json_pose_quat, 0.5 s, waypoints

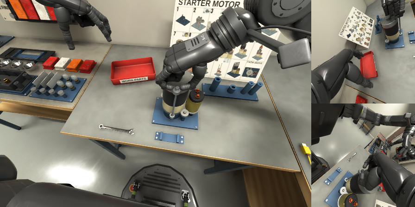R 345 7 1020, -3 12 -99, -21 97 12, 7, tips 17 31 106, 18 62 108, 6 44 70, -10 41 62, -22 40 57. L 458 277 1064, 0 -1 -100, -57 82 -1, 94, tips 15 8 124, 24 -101 125, 6 -102 125, -10 -41 66, -21 -39 59. Base. Camera 139 15 1266, 53 12 -84, 17 -98 -2
{"right": {"position": [0.345, 0.007, 1.020], "rotation": [0.007, 0.104, -0.993, -0.059], "gripper": 0.007, "thumb": [0.017, 0.031, 0.106], "index": [0.018, 0.062, 0.108], "middle": [0.006, 0.044, 0.070], "ring": [-0.010, 0.041, 0.062], "little": [-0.022, 0.040, 0.057]}, "left": {"position": [0.458, 0.277, 1.064], "rotation": [0.001, -0.298, 0.954, -0.004], "gripper": 0.094, "thumb": [0.015, 0.008, 0.124], "index": [0.024, -0.101, 0.125], "middle": [0.006, -0.102, 0.125], "ring": [-0.010, -0.041, 0.066], "little": [-0.021, -0.039, 0.059]}, "base": [0.000, 0.000, 0.000]}

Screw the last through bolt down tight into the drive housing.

{"right": {"position": [0.342, 0.008, 1.020], "rotation": [0.030, 0.442, -0.895, -0.053], "index": [0.017, 0.063, 0.108], "middle": [0.006, 0.044, 0.073], "ring": [-0.010, 0.041, 0.065], "little": [-0.022, 0.039, 0.059]}, "left": {"position": [0.458, 0.278, 1.064], "little": [-0.021, -0.040, 0.059]}}
